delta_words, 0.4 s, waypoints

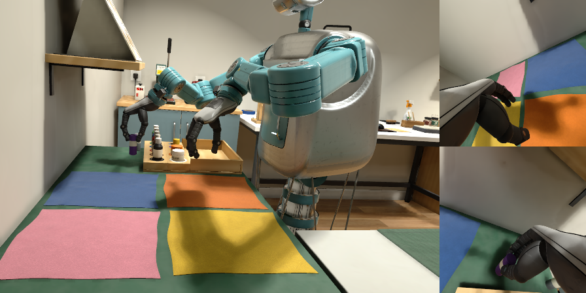R -261 239 1057, -3 98 -17, -98 0 21, 18, tips 15 28 125, 21 61 126, 4 60 125. L -20 202 820, 0 100 0, 67 0 74, 60, tips 15 -10 124, 21 -85 125, 4 -84 125. Base. Camera 1131, 2 22 97, 100 -9 0

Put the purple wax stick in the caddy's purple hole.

R right 27 up 65 away 31 tipaway 0 close 15t501509498i500494498m500498499 L right 0 open 1t500500500i500500500m500500500
